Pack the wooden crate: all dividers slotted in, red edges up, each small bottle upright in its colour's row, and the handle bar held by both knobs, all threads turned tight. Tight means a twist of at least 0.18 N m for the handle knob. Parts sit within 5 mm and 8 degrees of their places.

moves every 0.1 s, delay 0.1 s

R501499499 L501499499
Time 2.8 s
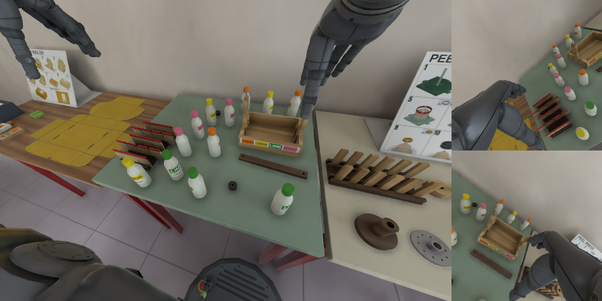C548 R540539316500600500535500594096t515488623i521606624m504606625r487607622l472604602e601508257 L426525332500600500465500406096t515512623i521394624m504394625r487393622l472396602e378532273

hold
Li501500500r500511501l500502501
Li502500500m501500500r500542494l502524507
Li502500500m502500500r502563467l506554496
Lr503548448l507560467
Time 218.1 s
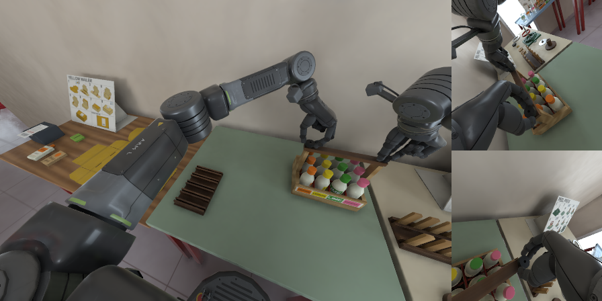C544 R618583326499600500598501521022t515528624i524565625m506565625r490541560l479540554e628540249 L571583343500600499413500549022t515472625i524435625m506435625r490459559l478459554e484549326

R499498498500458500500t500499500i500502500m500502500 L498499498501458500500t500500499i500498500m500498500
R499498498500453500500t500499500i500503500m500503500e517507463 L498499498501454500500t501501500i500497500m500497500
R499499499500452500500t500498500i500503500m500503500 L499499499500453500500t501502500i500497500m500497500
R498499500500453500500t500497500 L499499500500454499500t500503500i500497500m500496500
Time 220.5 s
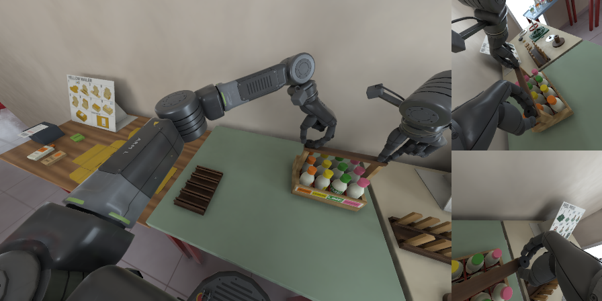C544 R618583326500600500595500531021t515528624i524565626m506565625r490541560l479541554e629540247 L571582343499600499409500540021t515472625i524436625m507435625r490459559l479460554e481549327

R499498499499471500500t500499500i500501500m500501500 L499498499501471500500t499500500i500499500m500499500e470487509
R498498498500455500500t500499500i500502500m500502500 L498498498501456500500t500500499i500498500m500497500
R498498499501453500500t499499500i500503500m500503500 L498499498500454500500t501501500i500498500m500496500
R499499499501453500500t500498500i500503500m500503500 L499500499500454500500t501502500i500497500m500497500
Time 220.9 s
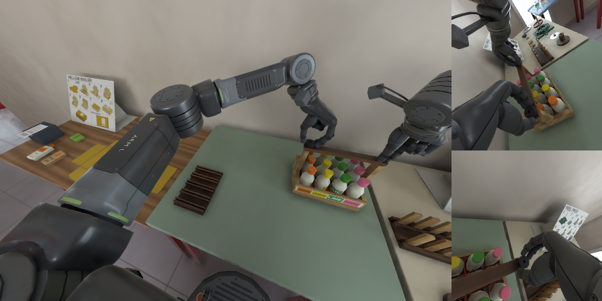C544 R618582326500600499582500558025t515527625i524567626m506567625r490541560l479541554e633541239 L571582343499600500401499511025t514474625i524434625m507433625r490459559l479460553e472543329

R499500500500453500500t500496500i500503500m500503500e511511469 L499499500500454499500t500504500i500496500m500496500r500500502l500500502e490465494
R498499500500454500500r500500502l500500502 L499499500500454499500m500498500r500502503l500500503
R498498500501454500500r500499504l500499504 L498498499500454500500t500501500r500502503l500500503
R499498500501453501500r500499505 L498499499500453500500r500501503
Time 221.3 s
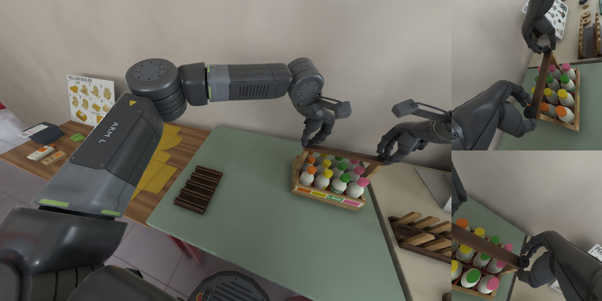C544 R618582326500600499537501593031t515523625i524570626m506570625r490541560l479541554e636544230 L571582343500600500411500455032t515477625i524430625m507429625r490460561l478460555e470532327

R499499500501452501500t500506500i500495500m500496500r500500504l500499504 L499499500500452500500t500494500i500504500m500504500r500499504l501501503
R499499500501451501500i500494500m500495500r500500502 L499499500500451500500t500493500i500505500m500505500e536483479
R499498500501452500500t500506500i500493500m500495500e497515518 L499498500500452500500t500493500i500505500m500505500l500501502e539495481
R499498500501466500500t500505500i500493500m500499500 L499498499501466500500t500497500i500506500m500506500
